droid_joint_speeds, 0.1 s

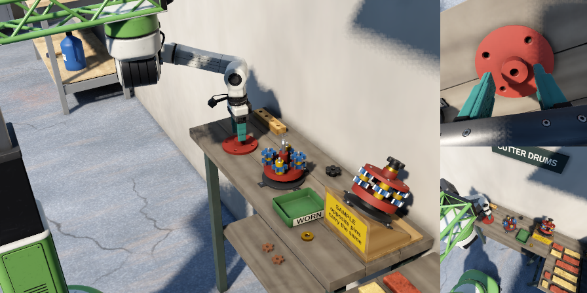R joints -77 79 108 106 -74 -76 -24, 696 144 54, 0 0 -100, 17 99 0, 55. Torso joints 511. Base. Camera -23 -1310 990, 34 78 -52, 90 -44 -7

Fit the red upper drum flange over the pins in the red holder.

[0.01, -0.12, 0.09, -0.15, 0.11, 0.08, 0.08, 0.41, -0.002, 0.000, 0.000, 0.00]
